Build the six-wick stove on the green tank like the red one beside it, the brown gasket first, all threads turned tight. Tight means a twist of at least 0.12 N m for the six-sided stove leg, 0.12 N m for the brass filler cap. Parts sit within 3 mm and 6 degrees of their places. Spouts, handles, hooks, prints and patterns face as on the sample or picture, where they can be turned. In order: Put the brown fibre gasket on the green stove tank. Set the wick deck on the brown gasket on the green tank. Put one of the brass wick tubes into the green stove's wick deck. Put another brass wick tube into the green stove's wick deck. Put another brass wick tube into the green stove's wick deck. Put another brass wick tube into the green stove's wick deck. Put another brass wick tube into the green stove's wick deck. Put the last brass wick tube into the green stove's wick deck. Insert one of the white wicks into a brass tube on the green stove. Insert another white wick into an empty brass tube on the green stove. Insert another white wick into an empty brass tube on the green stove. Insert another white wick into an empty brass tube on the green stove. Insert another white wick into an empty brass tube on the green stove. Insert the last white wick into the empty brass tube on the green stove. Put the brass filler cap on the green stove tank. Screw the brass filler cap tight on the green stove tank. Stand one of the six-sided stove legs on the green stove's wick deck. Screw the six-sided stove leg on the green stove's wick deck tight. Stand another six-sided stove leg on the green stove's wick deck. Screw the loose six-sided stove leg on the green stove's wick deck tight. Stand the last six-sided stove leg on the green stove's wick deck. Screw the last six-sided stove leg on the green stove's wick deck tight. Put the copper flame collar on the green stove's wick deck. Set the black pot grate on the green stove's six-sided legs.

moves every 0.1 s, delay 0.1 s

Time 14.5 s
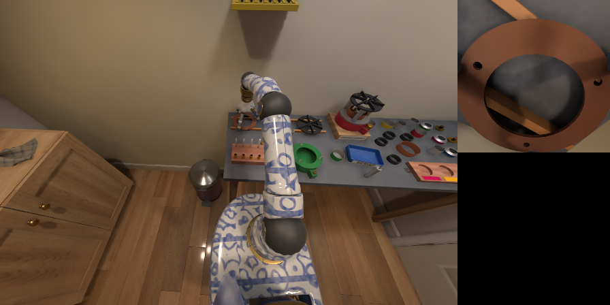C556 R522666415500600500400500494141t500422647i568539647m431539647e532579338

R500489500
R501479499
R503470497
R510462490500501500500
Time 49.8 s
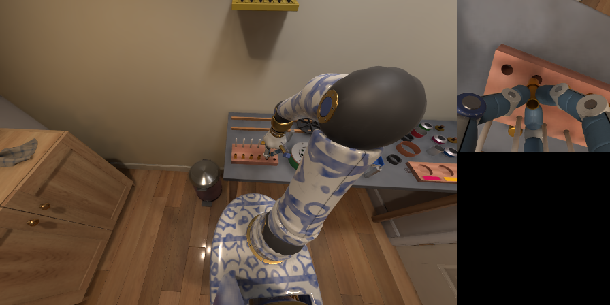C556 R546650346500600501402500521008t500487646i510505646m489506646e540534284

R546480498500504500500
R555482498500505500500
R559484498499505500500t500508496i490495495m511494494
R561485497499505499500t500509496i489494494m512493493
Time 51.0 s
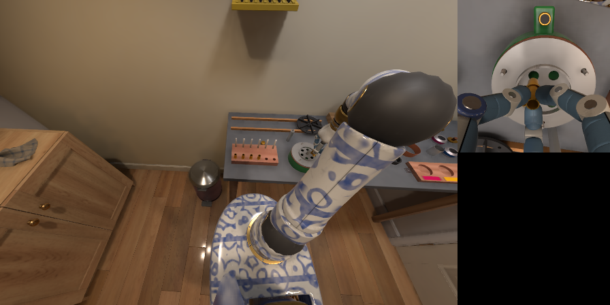C556 R597643344500600500407500536007t500488646i510505646m489506646e554538288

hold
hold
R499501500
R499503500
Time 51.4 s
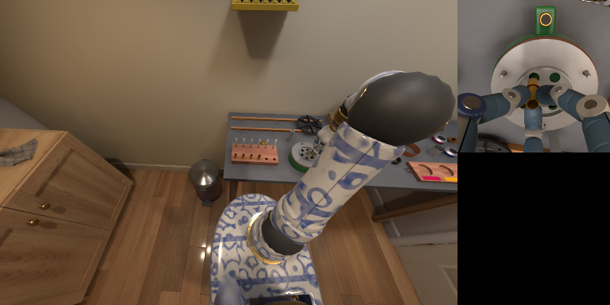C556 R597643344501600500407500536008t500488646i510505646m489506646e554538288

R499505500501500500500
R499506500
R500505500
R500505500
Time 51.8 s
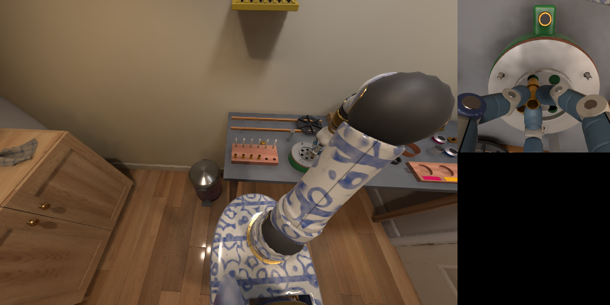C556 R597646344501600501407500536008t500488646i510505646m489506646e555538289

R500506500
R500506500
R500505500
R500505499
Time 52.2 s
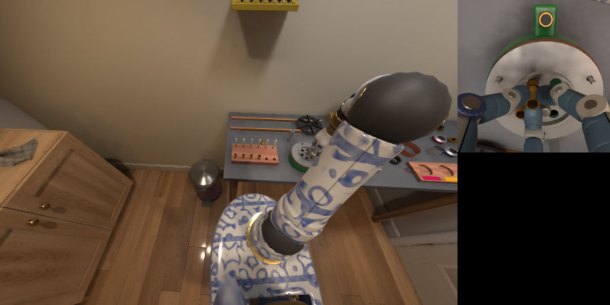C556 R597648344501600501407500536008t500488646i510505646m489506646e555539290

R500505499
R500505500
R500505501
R500504500
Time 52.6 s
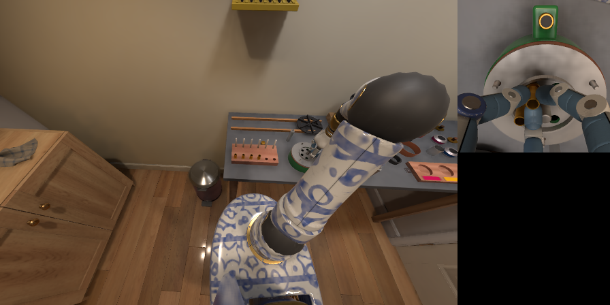C556 R597650344501600501407500536008t500488646i510505646m489506646e556539291

R500502500
R500500500t500508496i490495495m512493493
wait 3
R500500500
hold
Rt500505498i494497497m507496496
Rt500501500i499499500m501499500
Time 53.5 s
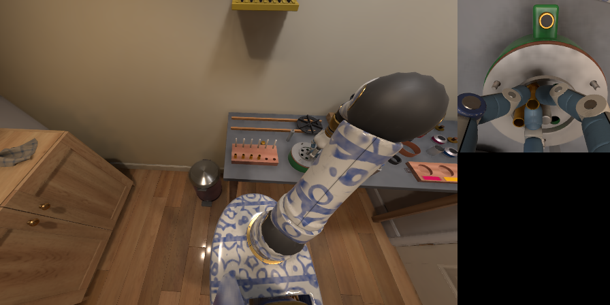C556 R597651344501600501407500536009t500487646i510505647m489506646e556540291

Rt500499500i501500500m499500500
Rt500498500i501501500m499501500
Rt500498499i502501499m498501499
Rt500497500i502502500m498501500
Ri503502500m497502500
Rt500499500i502501500
R500499500
R500498500
